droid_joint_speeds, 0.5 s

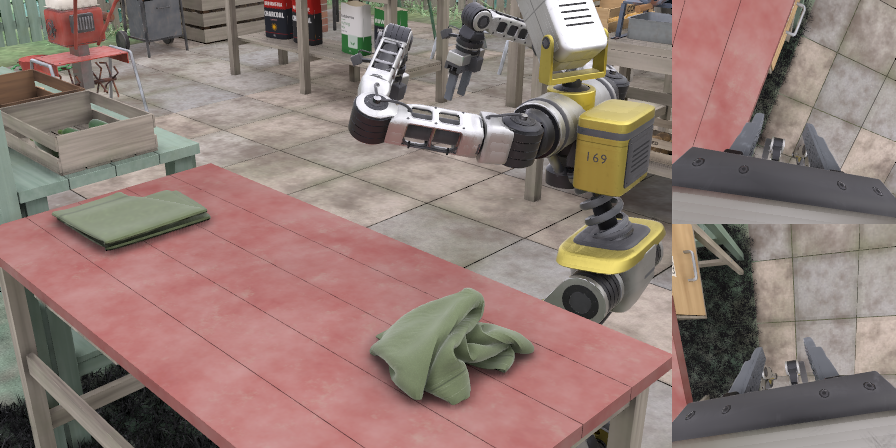R joints 103 45 -74 109 94 -102 65, 436 -169 1027, 25 3 -97, 1 -100 -2, 54. L joints 104 44 -75 108 93 -104 65, 438 171 1032, 26 1 -97, 1 -100 -1, 55. Torso joints 318. Base. Camera -706 1693 1609, 59 -70 -40, -77 -63 -3

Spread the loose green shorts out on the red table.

[0.00, -0.01, 0.00, -0.01, 0.00, 0.00, 0.00, 0.51, 0.00, 0.00, 0.00, -0.01, 0.00, 0.00, -0.01, 0.50, 0.000, -0.107, 0.000, 0.020]
